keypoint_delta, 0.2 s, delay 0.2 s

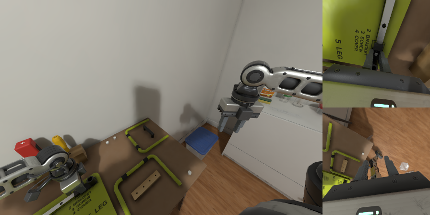R 258 295 299, 0 100 0, 99 0 -10, 46. L -332 522 190, 2 100 -1, -70 2 72, 18. Base. Head -25 34. Camera 561, 0 55 83, 100 0 0

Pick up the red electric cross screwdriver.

R500500500500500500500500500 L493449503478500532523498466 B500500500
